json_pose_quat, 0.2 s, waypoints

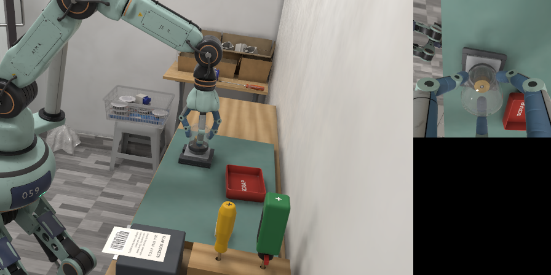R 469 239 96, 1 0 -100, 100 6 1, 51, tips 0 -33 146, 29 17 146, -29 16 146. Base. Camera 980 -694 606, -42 80 -43, 85 51 12
{"arm": {"position": [0.469, 0.239, 0.096], "rotation": [0.003, 0.685, 0.728, 0.006], "gripper": 0.051, "thumb": [0.000, -0.033, 0.146], "index": [0.029, 0.017, 0.146], "middle": [-0.029, 0.016, 0.146]}, "base": [0.000, 0.000, 0.000]}

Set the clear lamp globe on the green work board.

{"arm": {"position": [0.468, 0.240, 0.101], "rotation": [0.004, 0.684, 0.730, 0.006], "gripper": 0.037, "thumb": [0.000, -0.013, 0.138], "index": [0.003, 0.002, 0.133], "middle": [-0.004, 0.003, 0.134]}, "base": [-0.001, 0.000, 0.000]}
